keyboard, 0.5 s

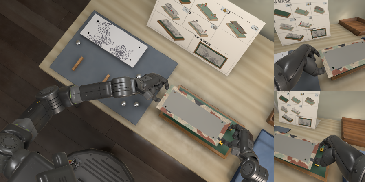R 372 1410 208, -47 82 32, 56 0 83, 24, tips 14 20 124, 15 74 125, 7 43 71, -10 40 63, -21 39 56. L 122 1409 371, 46 83 -32, -55 -1 -83, 29, tips 14 -17 124, 15 -77 125, 7 -44 73, -10 -40 64, -21 -39 58. Base. Camera 1498, 1 97 26, 100 -1 0

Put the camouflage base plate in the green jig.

R> d34 f23 s15 z10 thumb -1 -4 0 index -1 4 0 ring 0 0 1 little -1 0 0 L> d34 f23 s15 z3 thumb 0 6 0 index 0 -6 0 middle 0 0 -3 ring 0 -1 -2 little 0 -1 -2
